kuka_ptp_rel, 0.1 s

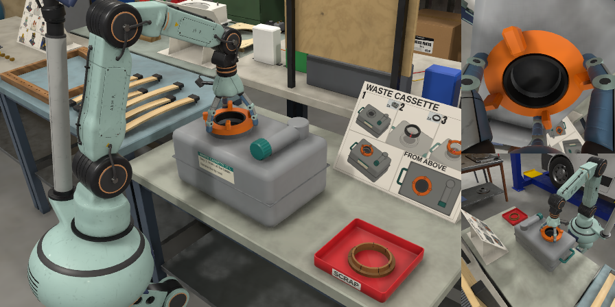R joints -9 0 107 -1 62 0, 390 65 983, 0 1 -100, 98 18 1, 142, tips 0 -84 145, 68 37 147, -68 38 147. Torso joints 154. Base. Camera -276 -1124 1670, 42 75 -51, 85 -52 -7

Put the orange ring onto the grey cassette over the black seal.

SET_thumb({thumb_x 0.0, thumb_y -10.2, thumb_z -2.2})
SET_index({index_x 14.3, index_y 6.1, index_z -3.1})
SET_middle({middle_x -13.4, middle_y 8.2, middle_z -3.2})
